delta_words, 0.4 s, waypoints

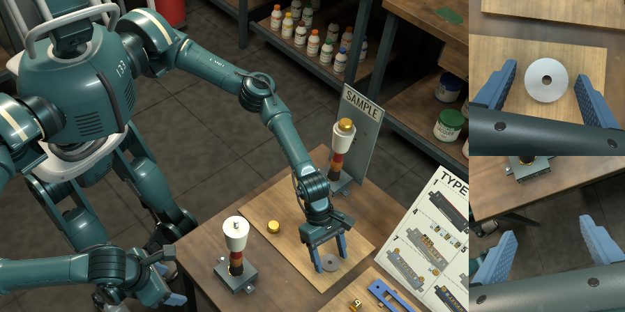R -134 993 501, 43 86 27, 54 -1 -84, 72. L 239 1143 642, 26 86 -43, -85 -1 -53, 67. Base. Camera 1168, 0 76 65, 100 0 0

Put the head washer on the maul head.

R left 29 down 16 near 25 tipaway 0 L right 0 B500500500
